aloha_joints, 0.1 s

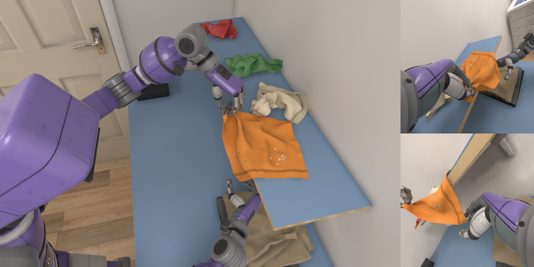R joints 55 13 -37 86 75 -29 40, 570 114 996, -6 99 -14, 100 6 0, 34, tips 15 22 124, 21 70 125, 4 71 126, -13 71 121. L joints 95 49 -35 86 83 -87 -13, 574 254 1162, 8 -7 -99, -75 66 -10, 0, tips 20 -40 124, 21 -53 122, 5 -44 114, -11 -42 111. Torso joints 451. Base. Camera 384 -259 1700, 13 64 -76, 97 -23 -3
[1.661, 0.861, -0.606, 1.508, 1.449, -1.524, -0.226, 0.00, 0.020, -0.040, 0.124, 0.021, -0.053, 0.122, 0.005, -0.044, 0.114, -0.011, -0.042, 0.111, 0.963, 0.225, -0.652, 1.494, 1.308, -0.499, 0.706, 0.35, 0.015, 0.022, 0.124, 0.021, 0.070, 0.125, 0.004, 0.071, 0.126, -0.013, 0.071, 0.121, 0.451, 0.000, 0.000, 0.000]

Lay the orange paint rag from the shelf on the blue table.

[1.661, 0.861, -0.606, 1.508, 1.449, -1.524, -0.226, 0.00, 0.020, -0.050, 0.120, 0.020, -0.042, 0.117, 0.005, -0.043, 0.114, -0.011, -0.042, 0.111, 0.963, 0.225, -0.653, 1.494, 1.308, -0.499, 0.706, 0.27, 0.015, 0.026, 0.124, 0.021, 0.066, 0.125, 0.004, 0.066, 0.126, -0.013, 0.067, 0.121, 0.451, 0.000, 0.000, 0.000]
